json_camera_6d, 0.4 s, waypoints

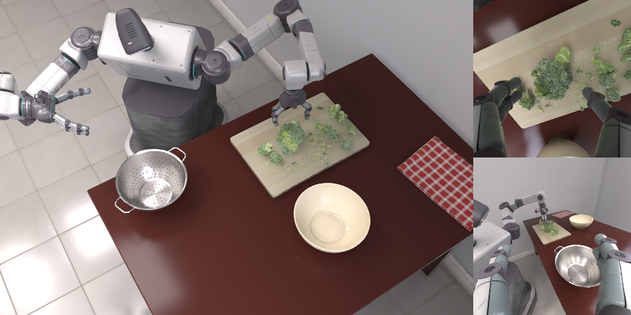R -462 -143 1547, 96 3 27, 12 85 -51, 126, tips 0 -75 146, 12 74 147, -12 74 147. L 198 -142 1841, 5 57 82, 99 -13 4, 96, tips 0 57 145, 12 -55 146, -12 -56 147. Camera 1587, 2 -55 -83
{"right": {"position": [-0.462, -0.143, 1.547], "rotation": [0.244, -0.519, -0.819, 0.116, 0.854, -0.507], "gripper": 0.126, "thumb": [0.000, -0.075, 0.146], "index": [0.012, 0.074, 0.147], "middle": [-0.012, 0.074, 0.147]}, "left": {"position": [0.198, -0.142, 1.841], "rotation": [-0.128, -0.810, 0.573, 0.991, -0.131, 0.037], "gripper": 0.096, "thumb": [0.000, 0.057, 0.145], "index": [0.012, -0.055, 0.146], "middle": [-0.012, -0.056, 0.147]}}

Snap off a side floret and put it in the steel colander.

{"right": {"position": [-0.462, -0.143, 1.547], "rotation": [0.243, -0.520, -0.819, 0.116, 0.854, -0.507], "gripper": 0.126, "thumb": [0.000, -0.075, 0.146], "index": [0.012, 0.074, 0.147], "middle": [-0.012, 0.074, 0.147]}, "left": {"position": [0.201, -0.109, 1.890], "rotation": [-0.128, -0.810, 0.572, 0.991, -0.131, 0.037], "gripper": 0.096, "thumb": [0.000, 0.057, 0.145], "index": [0.012, -0.056, 0.146], "middle": [-0.012, -0.056, 0.146]}}
